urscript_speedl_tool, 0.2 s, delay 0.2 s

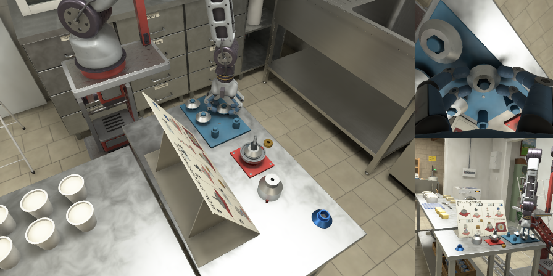R 59 771 827, 0 100 0, 97 0 -24, 44, tips 19 -30 131, 18 30 131, -18 29 131, -18 -30 131. Base. Camera 1657, 0 75 66, 100 1 0

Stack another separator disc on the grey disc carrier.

speedl(in_tool([-0.008, 0.018, -0.088, 0.00, 0.00, 0.00]), a=5)
rq_move(202)
set_thumb([0.000, -0.008, 0.001])
set_index([0.000, 0.016, 0.002])
set_middle([0.000, 0.017, 0.002])
set_ring([0.000, -0.014, 0.003])
set_base([0.000, 0.000, 0.00])
